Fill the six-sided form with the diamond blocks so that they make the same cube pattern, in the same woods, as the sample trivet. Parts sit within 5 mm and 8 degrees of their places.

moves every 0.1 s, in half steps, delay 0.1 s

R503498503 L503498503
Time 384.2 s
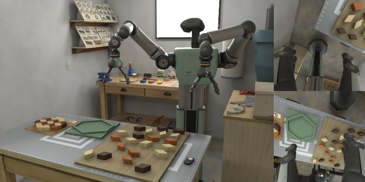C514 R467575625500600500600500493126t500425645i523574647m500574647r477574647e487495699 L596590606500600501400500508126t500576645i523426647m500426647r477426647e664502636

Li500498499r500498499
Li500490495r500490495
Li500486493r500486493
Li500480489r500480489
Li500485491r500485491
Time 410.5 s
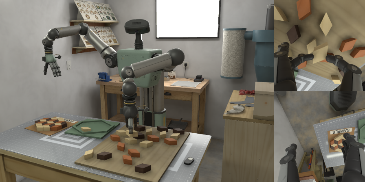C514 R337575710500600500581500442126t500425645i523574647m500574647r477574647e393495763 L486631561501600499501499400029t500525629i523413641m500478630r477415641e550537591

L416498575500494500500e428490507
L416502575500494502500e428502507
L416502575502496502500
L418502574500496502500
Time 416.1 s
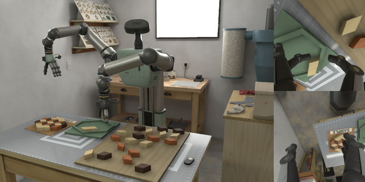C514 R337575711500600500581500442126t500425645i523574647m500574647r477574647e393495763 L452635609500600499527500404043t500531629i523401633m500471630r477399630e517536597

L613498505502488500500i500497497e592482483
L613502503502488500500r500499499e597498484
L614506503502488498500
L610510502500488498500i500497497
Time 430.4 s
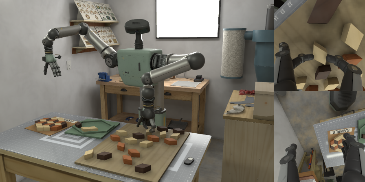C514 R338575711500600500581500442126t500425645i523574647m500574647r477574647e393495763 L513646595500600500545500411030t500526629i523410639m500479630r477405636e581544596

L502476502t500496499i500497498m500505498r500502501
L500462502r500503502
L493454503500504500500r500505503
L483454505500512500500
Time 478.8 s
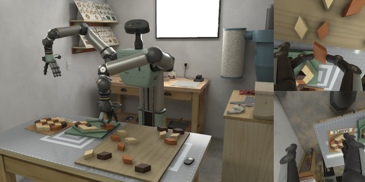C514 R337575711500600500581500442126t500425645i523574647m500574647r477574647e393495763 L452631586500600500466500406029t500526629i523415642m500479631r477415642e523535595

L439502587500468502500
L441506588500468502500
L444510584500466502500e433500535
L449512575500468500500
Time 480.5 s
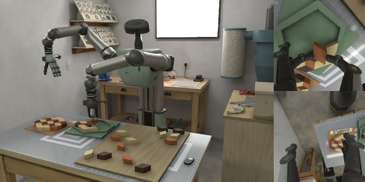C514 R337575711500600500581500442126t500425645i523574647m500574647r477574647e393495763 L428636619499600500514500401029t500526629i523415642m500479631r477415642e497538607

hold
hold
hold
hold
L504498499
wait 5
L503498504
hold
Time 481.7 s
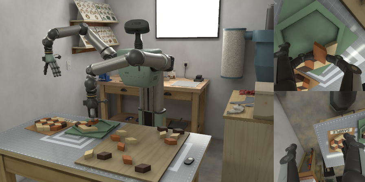C514 R337575711500600500581500442126t500425645i523574647m500574647r477574647e393495763 L428636618499600500514500401029t500526629i523415642m500479631r477415642e497538607

hold
hold
L502504502502500500500
L500510502504500499500
L500514502
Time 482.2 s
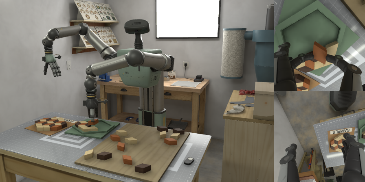C514 R337575711500600500581500442126t500425645i523574647m500574647r477574647e393495763 L428637619500600501514501401029t500526629i523415642m500479631r477415642e497539607

L502518502
L502520498
L499522496
L500518498
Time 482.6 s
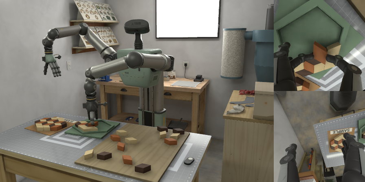C514 R337575711500600500581500442126t500425645i523574647m500574647r477574647e393495763 L427641619500600502514502401029t500526629i523415642m500479631r477415642e496542607

L500514502
L502508502
hold
L504500499
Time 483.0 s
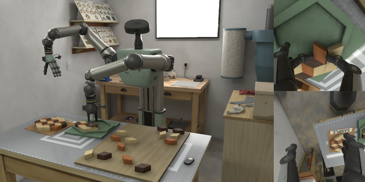C514 R337575711500600500581500442126t500425645i523574647m500574647r477574647e393495763 L427644619500600502514502401029t500526629i523415642m500479631r477415642e495544607

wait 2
L502498500t500498499m500504498
Lt500499500m500502500
L502498500t500501500m500499500
L502494500
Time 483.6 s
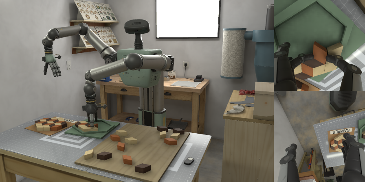C514 R337575711500600500581500442126t500425645i523574647m500574647r477574647e393495763 L427644618500600502514502401029t500526629i523415642m500479631r477415642e495544607

L506486501502498500500t500502500m500498500
L512478500502494500500t500504500i500493495m500495500r500493496
L526470495500486500500t500506500i500487492m500492499r500488492
L543468490498476500500t500504500i500487491m500494499r500487491
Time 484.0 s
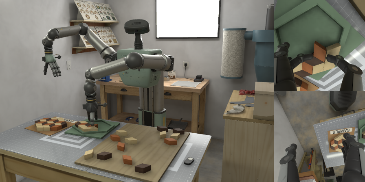C514 R337575711500600500581500442126t500425645i523574647m500574647r477574647e393495763 L428641618500600502518502402035t500528629i523412640m500475631r477412640e496543607

L566472482500470500500i500490492r500490492e557470469
L585480474500468500500r500493494e571464466
L596486470500466500500i500492493e581474465
L600490471500466500500r500497498
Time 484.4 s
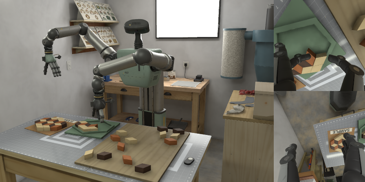C514 R337575711500600500581500442126t500425645i523574647m500574647r477574647e393495763 L442636614499600501539501408043t500531629i523404634m500471631r477400631e508537600

L604490470500466500500i500494494
L604492470500468498500i500498498
L602496471502468498500i500499499
L602496469502466498500i500498499
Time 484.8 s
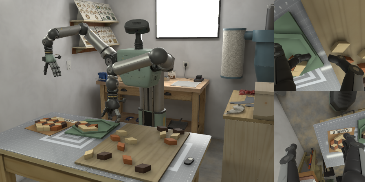C514 R337575711500600500581500442126t500425645i523574647m500574647r477574647e393495763 L464634607499600501561501421043t500531629i523399631m500471631r477397629e530536593

L602498469500466500500i500497497e597490494
L604498470500468500500i500499499e594476505
L602500471500468498500
L602502471500466498500
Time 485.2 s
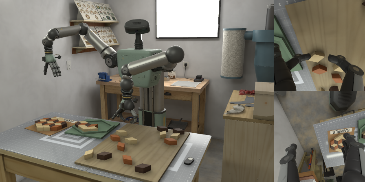C514 R337575711500600500581500442126t500425645i523574647m500574647r477574647e393495763 L486634600499600501579501438043t500531629i523397629m500471631r477397629e551534591

L602504471500466500500
L602504469500468500500
L604506468500468498500e597516527
L603506473500468498500
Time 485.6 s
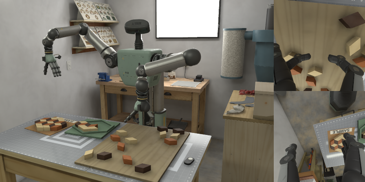C514 R338575710500600500581500442126t500425645i523574647m500574647r477574647e393495763 L507635593499600501591501460043t500531629i523398629m500471631r477397629e575538595

L597510474500466498500
L589514475500466498500
L573514478500468498500
L554514486498474498500
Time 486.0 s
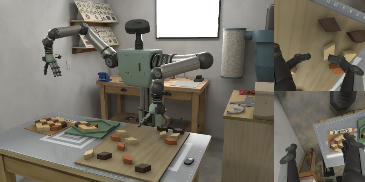C514 R338575711500600500581500442126t500425645i523574647m500574647r477574647e393495763 L527638588499600501599501484043t500531629i523398629m500471631r477397629e594544602

L537512491498482498500
L522510496500488500500
hold
L502500502
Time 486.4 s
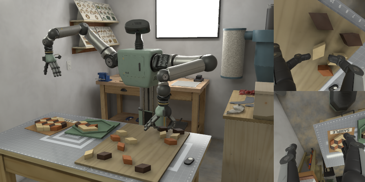C514 R338575710500600500581500442126t500425645i523574647m500574647r477574647e393495762 L534640585499600501600501497043t500531629i523398629m500471631r477397629e601548607

hold
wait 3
L498498502
hold
hold
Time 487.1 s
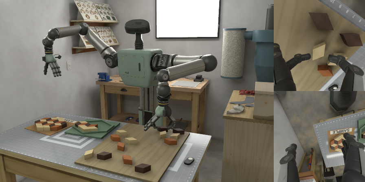C514 R338575710500600500581500442126t500425645i523574647m500574647r477574647e393495762 L534640585500600501600500496043t500531629i523398629m500471631r477397629e601548606

hold
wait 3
L499508496
L497518493498500498500
L497524494
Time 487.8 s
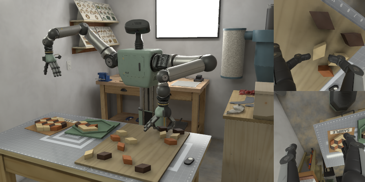C514 R338575711500600500581500442126t500425645i523574647m500574647r477574647e393495762 L534642585500600501600500497043t500531629i523398629m500471631r477397629e600548606

L500524498t500497500m500502500
L502516502t500494500m500505500
hold
Lm500505500
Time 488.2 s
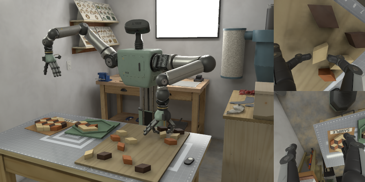C514 R338575710500600500581500442126t500425645i523574647m500574647r477574647e393495762 L533646584501600500600499496037t500528629i523398629m500473631r477397629e598549605

Lt500497500m500505500
Lm500505500
Lt500502500m500501500
Lt500500498i500502502m500503498r500501501
Lt500499498i500506505m500504497r500505504
L502500502t500496498m500505498r500507506
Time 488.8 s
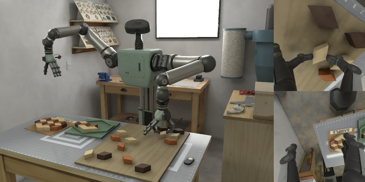C514 R338575710500600500581500442126t500425645i523574647m500574647r477574647e393495762 L533646584500600500600500496032t500527629i523398630m500478631r477398629e598549605

Lt500497499i500506505r500506505
Li500506505r500506505
Li500506505r500505504
L500498502i500503502
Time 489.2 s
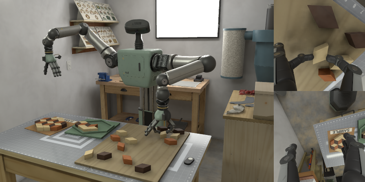C514 R338575711500600500581500442126t500425645i523574647m500574647r477574647e393495762 L533646584500600500600500496030t500526628i523405635m500479629r477404635e599549605

L500496502r500501501
L502484502
L502466502t500496499i500502501m500504499
L499456504500502500500i500503502
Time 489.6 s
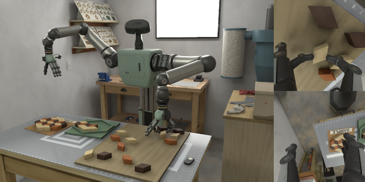C514 R338575710500600500581500442126t500425645i523574647m500574647r477574647e393495762 L533645584500600500600500496030t500526628i523408638m500479630r477408638e599549605

L491454506500508500500i500504502
L476460513500516500500
L457470518500524500500i500503502m500505498
L434480527500530500500i500503502
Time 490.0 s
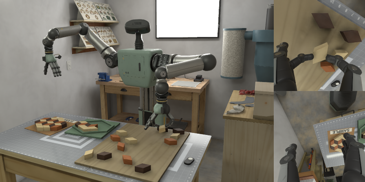C514 R338575711500600500581500442126t500425645i523574647m500574647r477574647e393495762 L531636585500600500600500490030t500525629i523412640m500478631r477408638e598547605

L417486536500532500500e422464462
L406488542500532500500e407462460
L404490542500532500500e404464465
L406492542500532500500e401472470
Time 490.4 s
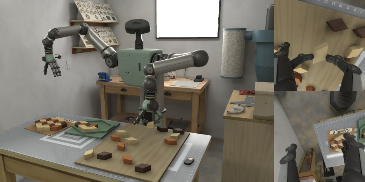C514 R338575710500600501581501442126t500425645i523574647m500574647r477574647e393495762 L514632592500600500595500468029t500525629i523415642m500478631r477408638e583539598

L406492542500532502500e398478476
L404494542502532502500e395480483
L408496542502532502500
L406496542500532502500
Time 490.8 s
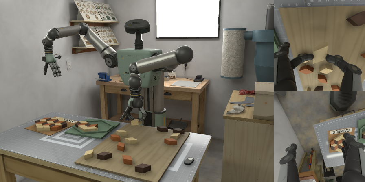C514 R337575711500600500581500442126t500425645i523574647m500574647r477574647e393495763 L493631601501600500584500446029t500525629i523415642m500478631r477408638e561534592

L406498540500532500500
L408500542500532500500e396492507
L406500542500532502500e397492515
L408500540500532502500e400496521
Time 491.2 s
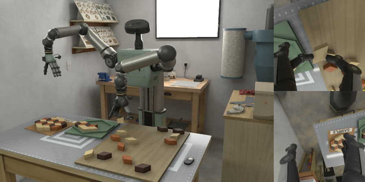C514 R337575711500600500581500442126t500425645i523574647m500574647r477574647e393495763 L472631610501600500568500427029t500525629i523415642m500478631r477408638e538532592

L408502542500532502500e401502527
L408504542500532502500e404504532
L408504540500532502500e407504538
L412504539498532502500
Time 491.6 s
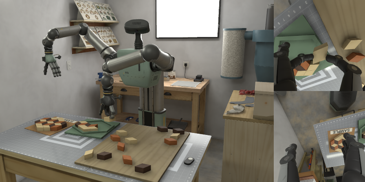C514 R337575711500600500581500442126t500425645i523574647m500574647r477574647e393495763 L451632619500600500549500413029t500525629i523415642m500478631r477408638e516531598

L416508538498532500500
L427510534500530500500
L442512525500528502500
L461510518500524502500
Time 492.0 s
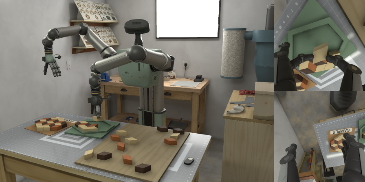C514 R337575711500600500581500442126t500425645i523574647m500574647r477574647e393495763 L432634626501600500527500404029t500525629i523415642m500478631r477408638e498533608

L479506510500516502500
L493504505
L500502502498502502500
hold
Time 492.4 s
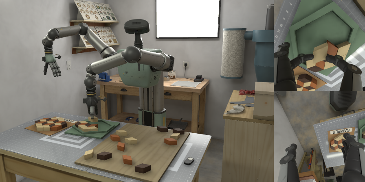C514 R337575711500600500581500442126t500425645i523574647m500574647r477574647e393495763 L426636629500600501514501401030t500525629i523415642m500478631r477408638e493534612

hold
L502498500500500500500
hold
hold
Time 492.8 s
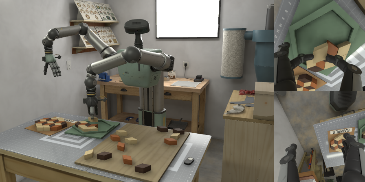C514 R337575711500600500581500442126t500425645i523574647m500574647r477574647e393495763 L426636629500600500514500401030t500525629i523415642m500478631r477408638e493534612

L504498501
hold
L506498501
hold
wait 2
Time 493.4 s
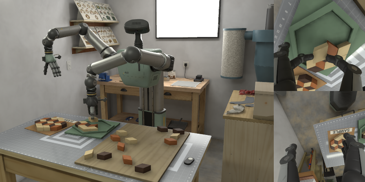C514 R337575711500600500581500442126t500425645i523574647m500574647r477574647e393495763 L426636629500600500514500401030t500525629i523415642m500478631r477408638e493534612

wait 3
L504502497502500500500
L503506493
L503506493
L502506498
L502508500
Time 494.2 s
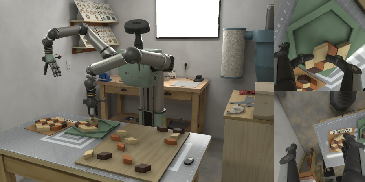C514 R337575711500600500581500442126t500425645i523574647m500574647r477574647e393495763 L426637628500600501514501401030t500525629i523415642m500478631r477408638e493535611

L502514500
L502518498
L502522498
L504518497
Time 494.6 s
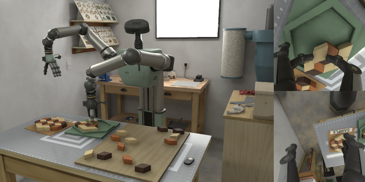C514 R337575711500600500581500442126t500425645i523574647m500574647r477574647e393495763 L426641628500600501514501401030t500525629i523415642m500478631r477408638e492537611

L506514497
hold
L504504499
hold
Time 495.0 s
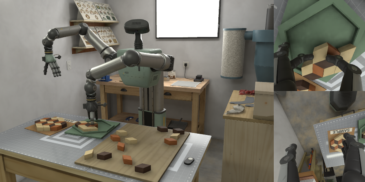C514 R337575711500600500581500442126t500425645i523574647m500574647r477574647e393495763 L426644627500600501514501401030t500525629i523415642m500478631r477408638e492540611

hold
hold
hold
Lt500498500
L502498500t500499500m500502499
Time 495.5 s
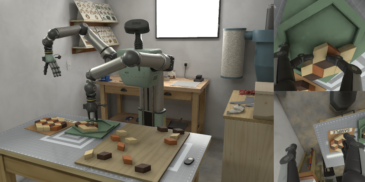C514 R337575711500600500581500442126t500425645i523574647m500574647r477574647e393495763 L426644627500600501514501401030t500525629i523415642m500478631r477408638e492540611

L502496500t500501500m500499500e495498505
L502494502e497494505
L504486501502498500500t500501500m500498500e500492502
L510478498502494500500t500504500i500493495m500495500r500496497e507488497
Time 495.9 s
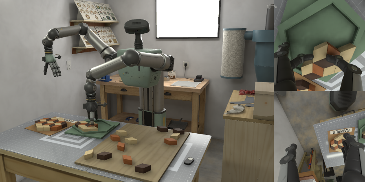C514 R337575711500600500581500442126t500425645i523574647m500574647r477574647e393495763 L426644627500600501514501401031t500526629i523415642m500478631r477408638e492539611

L522470490500482500500t500506500i500488492m500493500r500494496
L537470483500470500500t500505500i500487491r500492493
L558474471500464500500t500503500i500490492r500493494
L570480463500462500500t500501500i500493495r500493494
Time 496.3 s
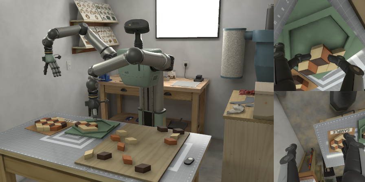C514 R337575711500600500581500442126t500425645i523574647m500574647r477574647e393495763 L431638624500600501530501405042t500531629i523403634m500471631r477403634e496536608

L579486457500462500500
L585490454500462500500i500497498e576496461
L585492454500462500500e581496465
L585494454500462500500e582500469
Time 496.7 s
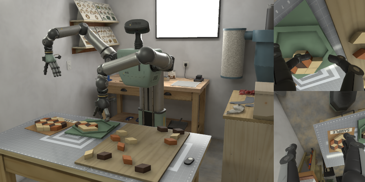C514 R337575710500600500581500442126t500425645i523574647m500574647r477574647e393495763 L448635614499600501556501417043t500531629i523397629m500471631r477397629e513535599

L585496454500462498500e580502473
L585496456500462498500e580504479
L585496456500462500500e584506482
L587496453500462500500e583504489
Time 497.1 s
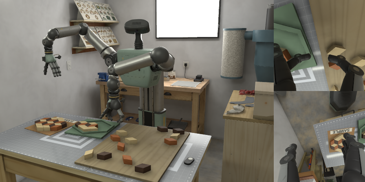C514 R337575711500600500581500442126t500425645i523574647m500574647r477574647e393495763 L466635604499600501577501437043t500531629i523397629m500471631r477397629e531535593

L587498453500460498500
L587500453502460498500
L585498454500462500500
L585500454500462500500
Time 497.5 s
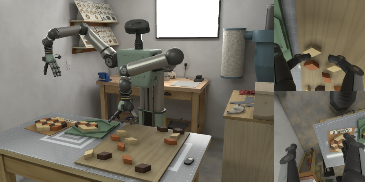C514 R337575711500600500581500442126t500425645i523574647m500574647r477574647e393495763 L484634594500600501593501462043t500531629i523397629m500471631r477397629e551536591

L585500456500462500500e575506510
L583502456500462498500
L583502456500462498500
L585504454500462500500
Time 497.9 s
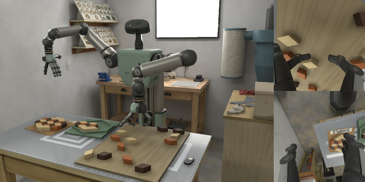C514 R338575711500600500581500442126t500425645i523574647m500574647r477574647e393495763 L502635584500600501600500490043t500531629i523397629m500471631r477397629e569539593

L585504456500462500500
L587504455500462498500
L585504456500462498500
L583506454498460500500e545510522
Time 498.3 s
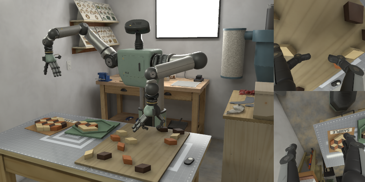C514 R338575710500600500581500442126t500425645i523574647m500574647r477574647e393495763 L520636574500600501598500519043t500531629i523397629m500471631r477397629e584543597

L577508457498462500500e541510521
L574510462500462498500
L562514470500464498500
L545514477500468500500
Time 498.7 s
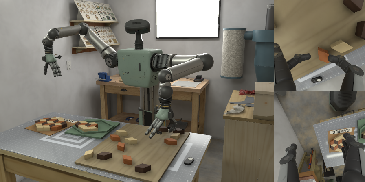C514 R338575711500600500581500442126t500425645i523574647m500574647r477574647e393495763 L536638564500600501589500546043t500531629i523397629m500471631r477397629e594546602

L530510484500476500500
L517506493498486498500
L506504499
hold
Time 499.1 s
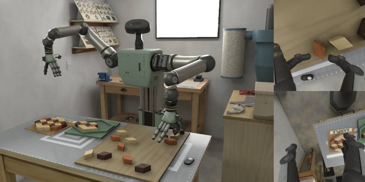C514 R338575710500600500581500442126t500425645i523574647m500574647r477574647e393495763 L542641561500600501581500559043t500531629i523397629m500471631r477397629e597549604

L500498502500500500500
hold
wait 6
L498498502
L496498503
